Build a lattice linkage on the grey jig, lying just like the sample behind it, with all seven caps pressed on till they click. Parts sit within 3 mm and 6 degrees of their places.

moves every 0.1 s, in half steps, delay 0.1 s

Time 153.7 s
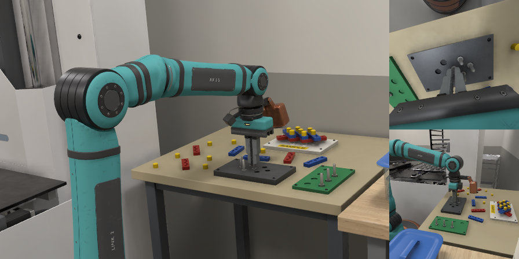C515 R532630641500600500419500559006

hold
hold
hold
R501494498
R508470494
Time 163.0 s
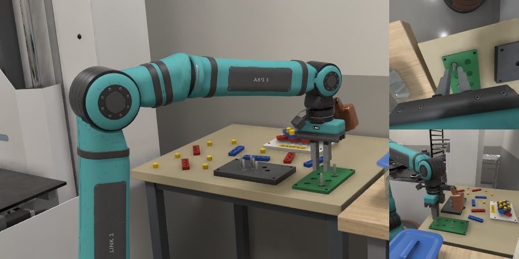C515 R572626602500600500419500559018

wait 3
R498510501
R498522501
R498530499
R498528499
R496520499
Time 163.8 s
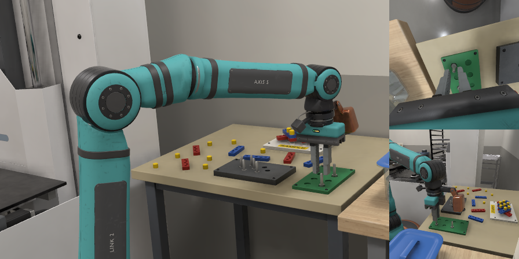C515 R572629602500600500419500559018

hold
R498502499
R498498499500500500482
hold
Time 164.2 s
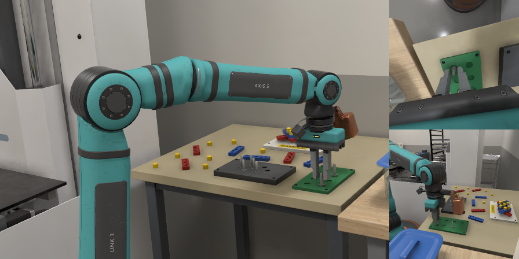C515 R572631602500600500419500559018

hold
hold
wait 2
R498468499
R494440505
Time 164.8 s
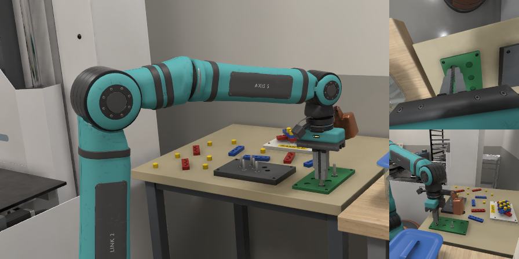C515 R572631602500600500419500559006

R476418526
R453418553
R433436581
R420460598
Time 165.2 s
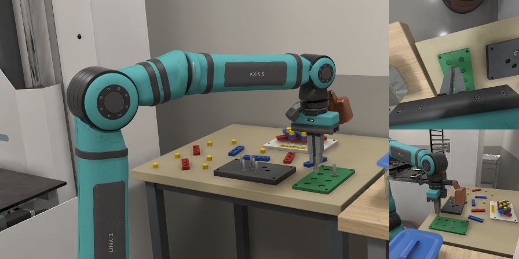C515 R568620607500600500419500559006

R413480606
R410492609
R410498609
R410504609
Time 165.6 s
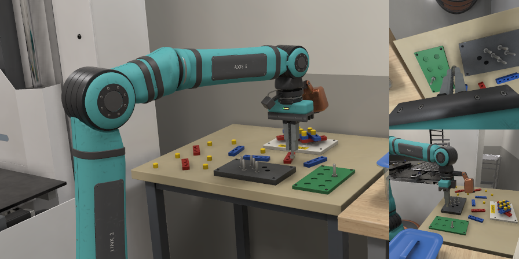C515 R555617623500600500419500559006

R416522603
R424540591
R446554564
R469558535
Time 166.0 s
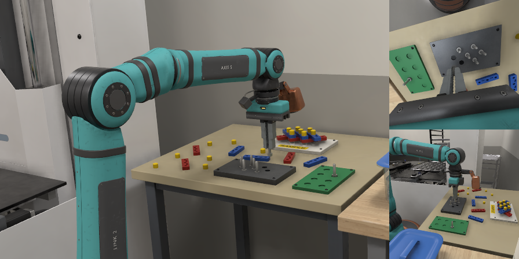C515 R542620639500600500419500559006

R488544513
hold
hold
hold
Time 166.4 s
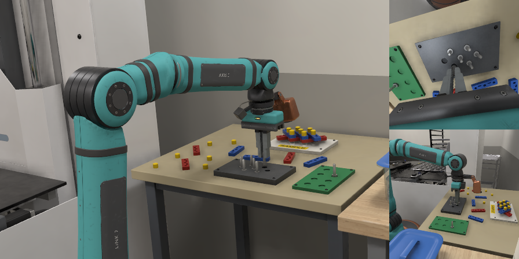C515 R540627642500600500419500559006

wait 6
R501504496
R499510496
R499516496
R499518498
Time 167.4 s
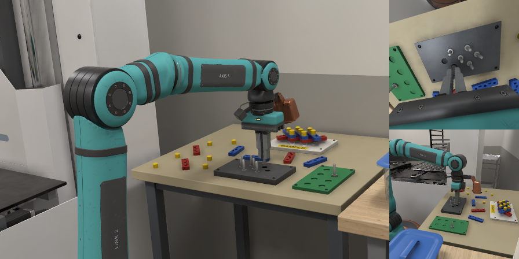C515 R540628642500600500419500559006

R499514498
hold
hold
hold
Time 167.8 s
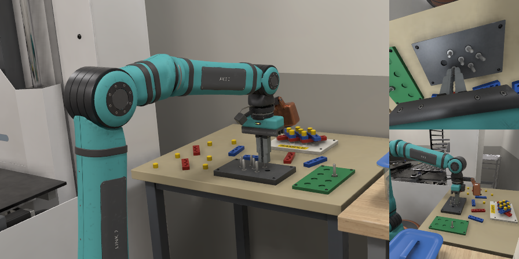C515 R540631642500600500419500559006

R499500498498500499512
hold
hold
hold
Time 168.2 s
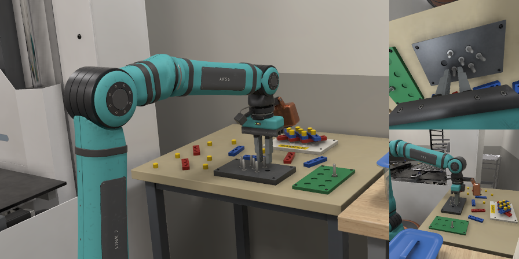C515 R540631642500600500419500559018

R502482499
R508456494
R530440482
R563444462
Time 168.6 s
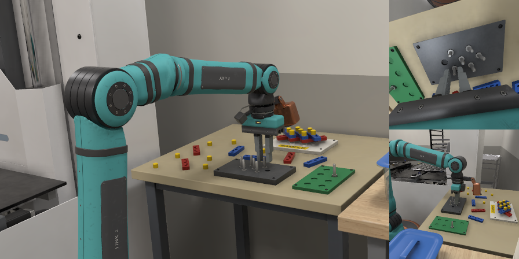C515 R540629642500600499419500559018

R595460444
R614480435
R622490431
R624496430
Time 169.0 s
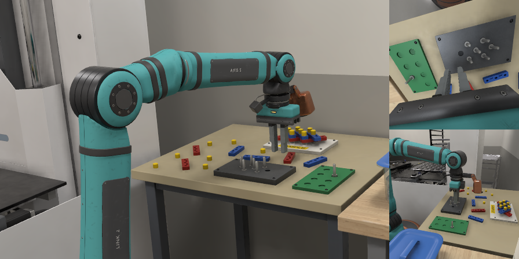C515 R553622635500600500419500559018

R624500430501500498500
R620504430
R605512439
R583522451
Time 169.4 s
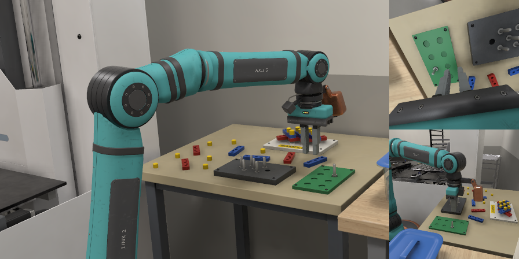C515 R572622625500600500419500559018

R555524468
hold
hold
hold
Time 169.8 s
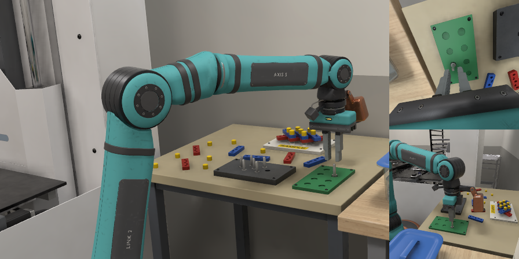C515 R584625618500600500419500559018

hold
hold
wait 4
R498512501
R498524501
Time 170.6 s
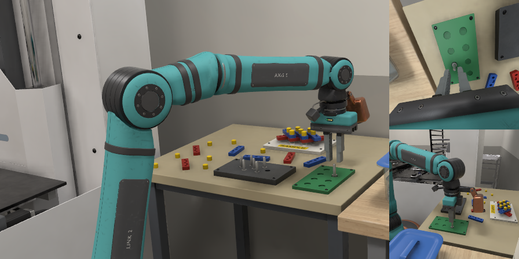C515 R584626618500600500419500559018

R498530501
R496528499
R496518499
hold
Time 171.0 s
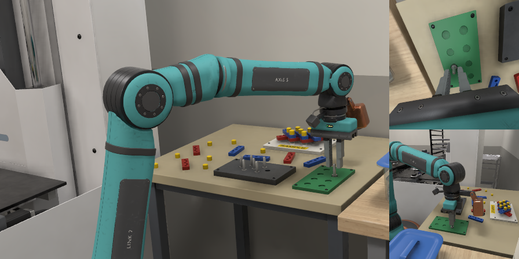C515 R584630618500600500419500559018

R498502499
R498498499500500500482
hold
hold
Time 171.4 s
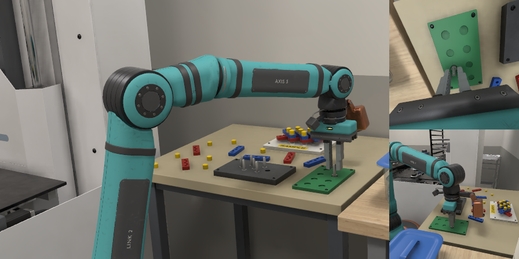C515 R584631618500600500419500559007

hold
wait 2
R496466499
R489434503
R458412515
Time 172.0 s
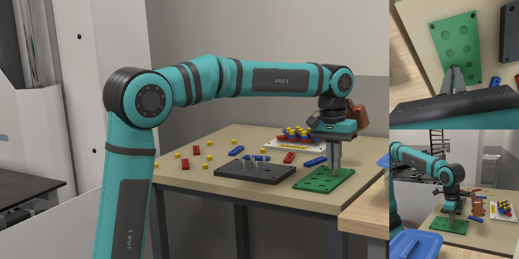C515 R584630618500600500419500559006

R423416530
R388440543
R367464551
R357484555
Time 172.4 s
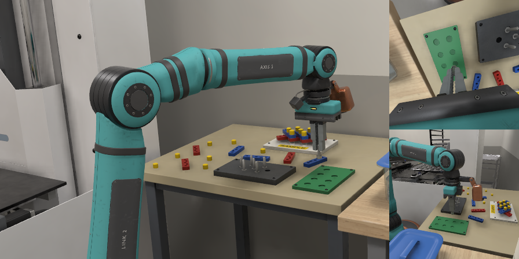C515 R572618623501600500419501559006

R357498555
R362516552
R376536548
R409554534
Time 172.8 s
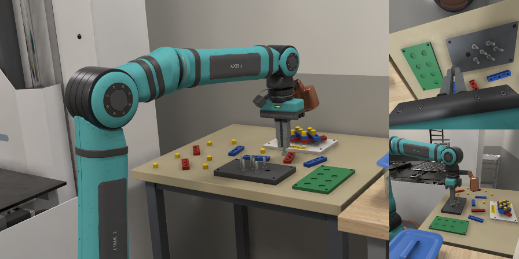C515 R550618631501600500419501559006

R446560520
R477546508
R493526502
hold
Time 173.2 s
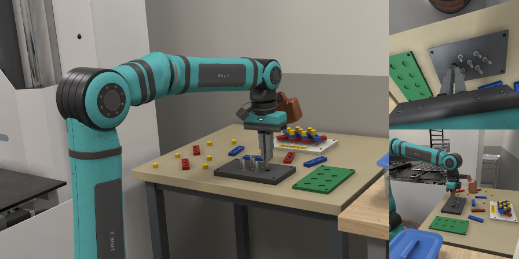C515 R541627635500600500419500559006

hold
hold
R499498498
hold
hold
R499498496
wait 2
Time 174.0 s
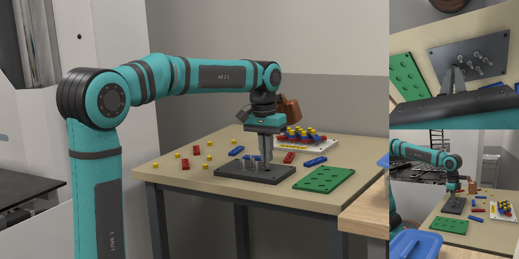C515 R541627635500600500419500559006

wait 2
R500504500
R500510500
R500516500
R499518498
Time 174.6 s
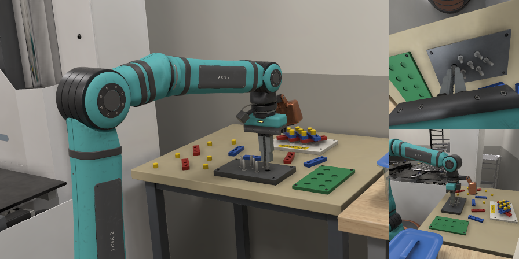C515 R541628635500600500419500559006

R499514498
hold
hold
hold
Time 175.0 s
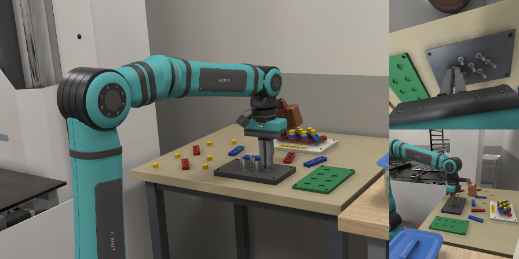C515 R541631635500600500419500559006

R498500499500500500512
hold
hold
R499496498
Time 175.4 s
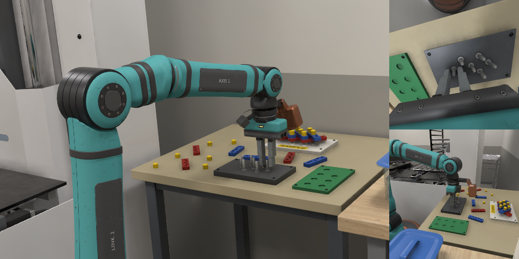C515 R541631635500600500419500559018

R496480501500502500500
R491454510500504500500
R474440532500510500500
R452444567500518500500
R431464597500528500540
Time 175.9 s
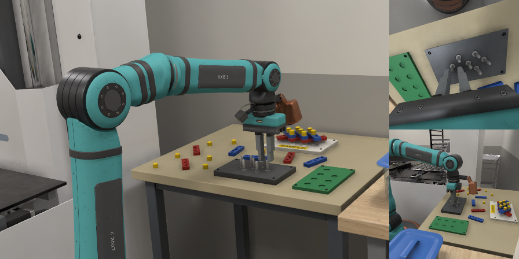C515 R540626636500600500420500561018

R417482616500536500540
R411490622500540500540
R408496623500544500540
R408496623502548501529
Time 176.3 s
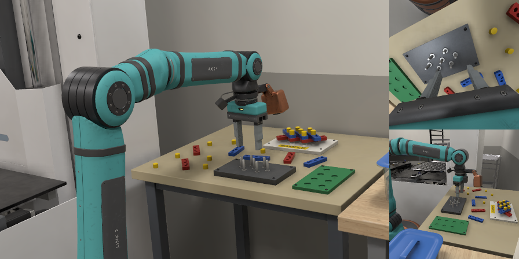C515 R529622653500600500432501573068

R408498623502550501500
R408498623502552501500
R408498623502552501500
R410500624501550502500
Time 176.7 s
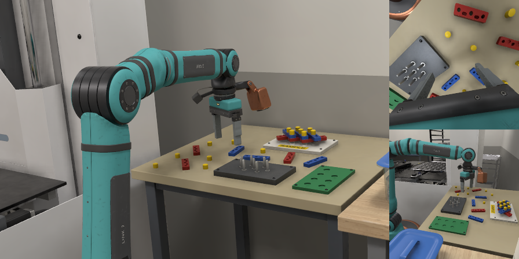C515 R514621673501600500454501589097

R411500622501546502500
R414510619501542502500
R417528614500538500500
R432544593500532500500
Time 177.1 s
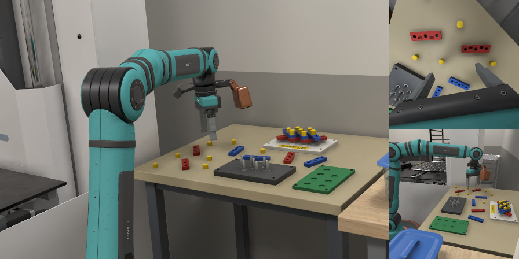C515 R500622693500600500479500598097

R453558563500524500500
R474552534502516501500
R488534513
R495514503
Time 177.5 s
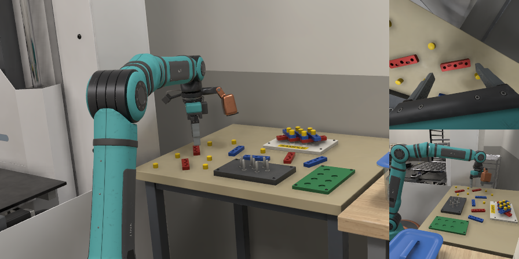C515 R491630705501600499494501600097

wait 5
R501496498
hold
hold
R501510496500502500500
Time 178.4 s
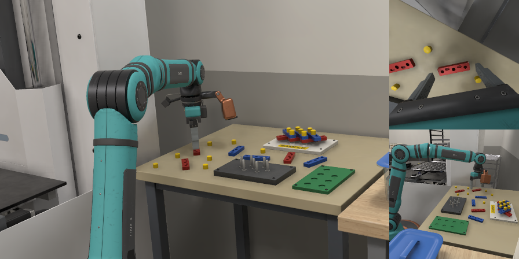C515 R491632706500600500496500600097

R504524495
R504530495
R503528497
R501516496
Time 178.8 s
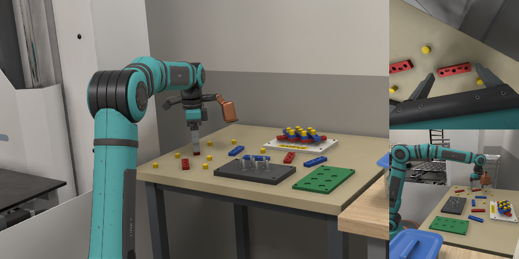C515 R491635706500600500497500600097

hold
hold
R499498498500500500460
R499496498500500500460
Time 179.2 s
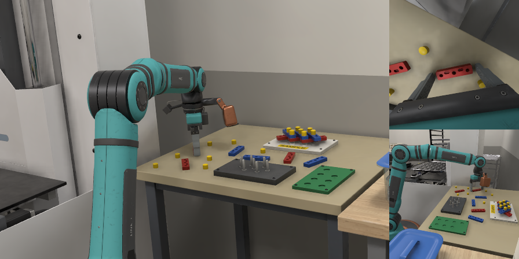C515 R491638706500600500497500600097

R499496498500500500460
R501496498500500500490
R501496498500500500490
R501496498500500500490
hold
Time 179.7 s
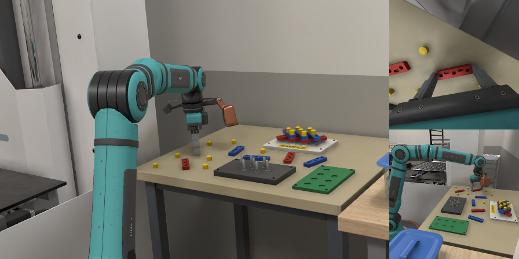C515 R491638706500600500497500600081

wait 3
R501470496502504501500
R505440491502512501500
R517414470500526500500
R532406447500540500500
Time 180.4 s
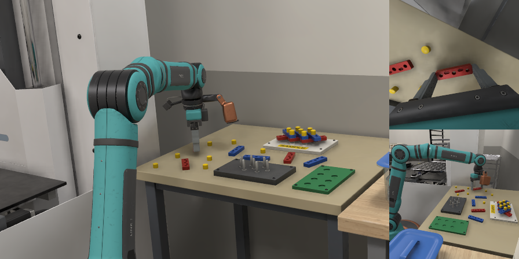C515 R491633705500600500500500600081

R550424419500552500500
R562446399500562500500
R570470387500570500500
R573486384498576499500
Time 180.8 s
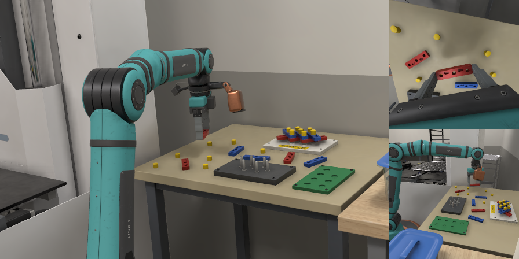C515 R499622693500600500528500596081

R574494382498580499500
R574496380498582499500
R574498380498582499500
R574498380500580500500
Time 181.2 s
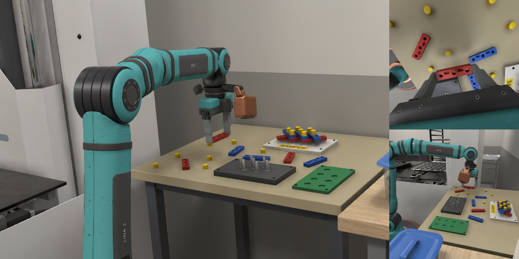C515 R511621675500600500567500575081

R576498380498578499500
R576500380498574499500
R574502382498566499500
R569508389499556498500
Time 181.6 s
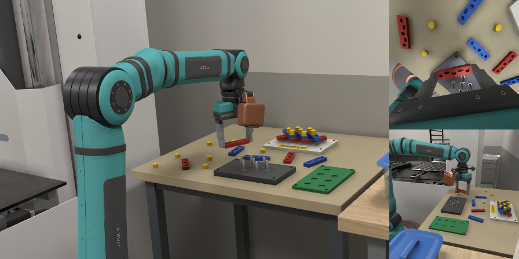C515 R523621657499600500592500540081

R556514408499544498500
R543522431499530498500
R524518459500518500500
hold
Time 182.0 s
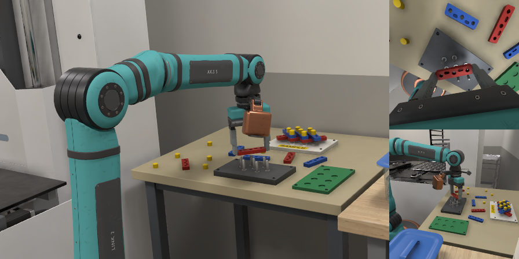C515 R532624642500600500598500517081

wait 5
R498498499
hold
hold
R498504499
R498508499
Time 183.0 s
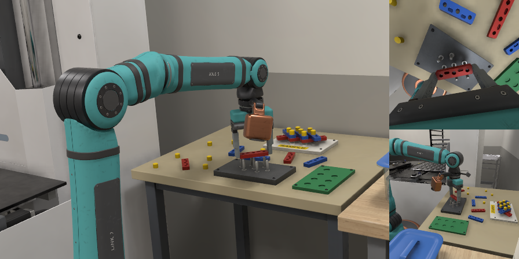C515 R533625641500600500599500515081

R498514499
R499516498
R499512498
hold
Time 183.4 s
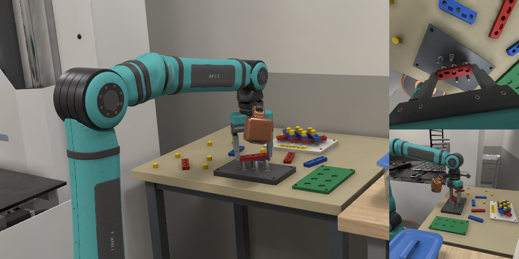C515 R532627641500600500599500515081

hold
hold
R498508499
R498518499
R498528499
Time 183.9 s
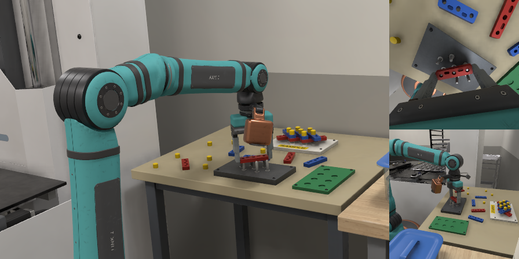C515 R532629641500600500599500515081

R499528498
R499522498
R499516498
hold
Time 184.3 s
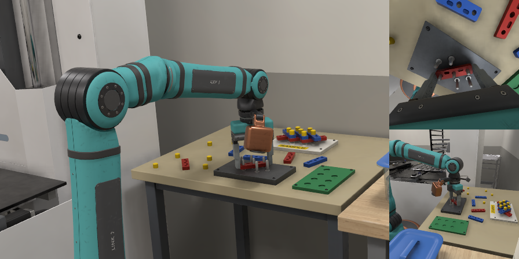C515 R532633641500600500599500515081

hold
hold
R500498500500500500510
hold
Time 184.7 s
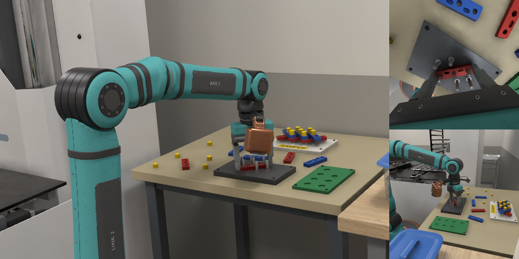C515 R532634641500600500599500515081

hold
R499498498
R499492498
R499468498
R494442500
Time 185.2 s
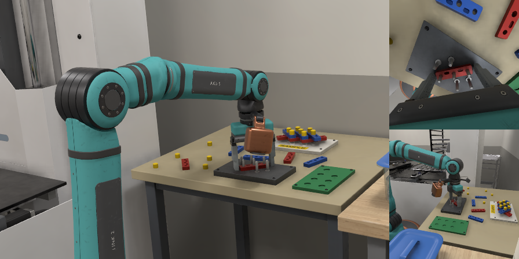C515 R532634641500600500599500515091

R465428515500502500500
R431432530
R397452545500504500500
R381472553500506500460
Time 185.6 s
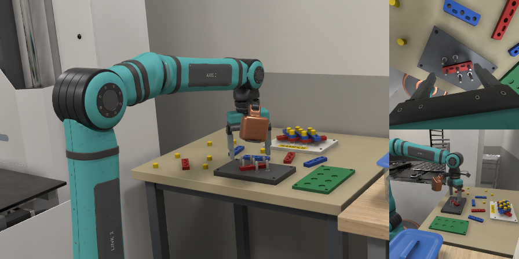C515 R529625643500600500599500514091

R371488559500506500460
R368496560500506500460
R368500560500506500476
R370506561502506501500
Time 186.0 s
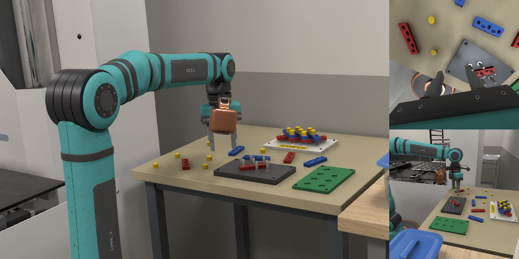C515 R509622652501600500599499511043

R376522556501506502500
R388540551501506502500
R417554536
R448558522
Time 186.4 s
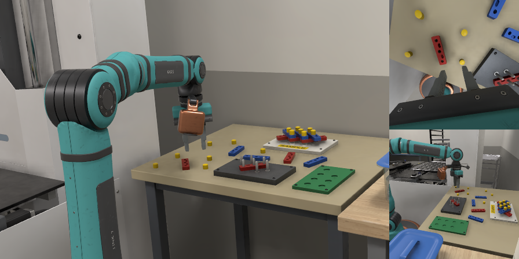C515 R490624661501600500600499508038

R476544510
hold
hold
hold
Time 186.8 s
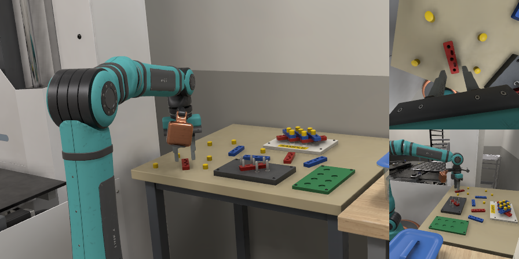C515 R483632665500600500600500507038

hold
R499512496500502500500
R500524494
R500532494
